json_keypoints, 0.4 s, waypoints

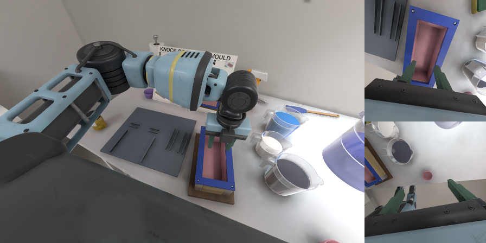R 298 -353 313, 0 0 -100, 0 -100 0, 110. L 394 -4 142, 0 0 -100, 18 -98 0, 46. Base. Head 20 47. Camera 129 29 510, 64 23 -73, 34 -94 0
{"right": {"points": [298.0, -352.5, 432.8, 298.3, -287.6, 312.7, 298.5, -417.6, 312.9]}, "left": {"points": [394.2, -4.3, 261.7, 399.8, -36.9, 141.7, 388.2, 28.2, 141.7]}, "base": [0.0, 0.0, 0.000], "head": [0.349, 0.815]}

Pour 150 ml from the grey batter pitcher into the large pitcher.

{"right": {"points": [297.7, -354.1, 432.3, 298.0, -289.1, 312.3, 298.1, -419.1, 312.2]}, "left": {"points": [393.9, -5.7, 261.7, 399.4, -38.2, 141.6, 387.8, 26.9, 141.7]}, "base": [-9.6, -33.4, 0.027]}
